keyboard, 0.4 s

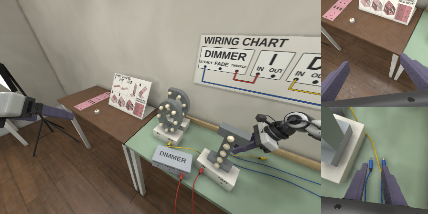R 373 489 354, -42 88 23, 51 2 86, 31. L -367 239 295, -4 74 67, 100 0 5, 111. Base. Head 2 34. Camera 588, 0 56 83, 100 0 0

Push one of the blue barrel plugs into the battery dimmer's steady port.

R> d16 f21 s16 i2 q4 j2
